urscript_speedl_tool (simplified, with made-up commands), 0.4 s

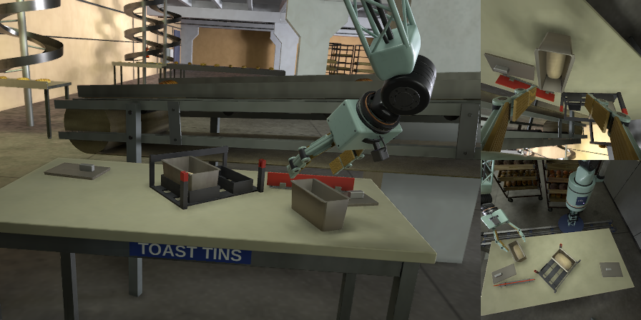R 206 277 962, -31 69 66, -91 -1 -42, 119. Base. Camera 423, 2 27 96, 100 -6 0

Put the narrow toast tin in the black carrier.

speedl(in_tool([0.064, -0.058, -0.019, 0.05, -0.02, 0.04]), a=5)
rq_move(82)
set_base([0.000, 0.000, 0.000])
